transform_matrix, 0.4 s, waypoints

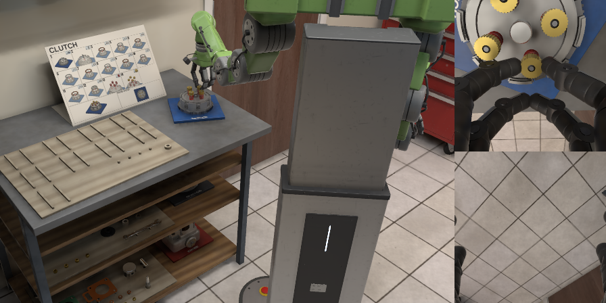R 350 -297 85, 0 0 -100, 0 100 0, 126, tips 18 -74 147, 18 74 147, -18 74 147, -18 -74 147. L 585 418 96, 0 0 -100, 76 65 0, 15, tips 20 16 146, 18 -15 146, -18 -6 146, -18 6 145. Base. Camera -1206 246 976, 83 3 -55, 6 -100 3
right matrix: -1.000 0.000 -0.002 0.350 0.000 1.000 0.000 -0.297 0.002 0.000 -1.000 0.085; gripper: 0.126; thumb: 0.018 -0.074 0.147; index: 0.018 0.074 0.147; middle: -0.018 0.074 0.147; ring: -0.018 -0.074 0.147
left matrix: -0.646 0.764 0.003 0.585 0.764 0.646 -0.003 0.418 -0.004 0.000 -1.000 0.096; gripper: 0.015; thumb: 0.020 0.016 0.146; index: 0.018 -0.015 0.146; middle: -0.018 -0.006 0.146; ring: -0.018 0.006 0.145
base: 0.000 0.000 0.000

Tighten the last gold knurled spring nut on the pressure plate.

right matrix: -1.000 0.000 -0.002 0.350 0.000 1.000 0.001 -0.297 0.002 0.001 -1.000 0.085
left matrix: -0.642 0.767 0.002 0.585 0.767 0.642 -0.004 0.418 -0.004 -0.001 -1.000 0.096; gripper: 0.030; thumb: 0.019 0.025 0.146; index: 0.018 -0.024 0.146; middle: -0.018 -0.019 0.146; ring: -0.018 0.019 0.146
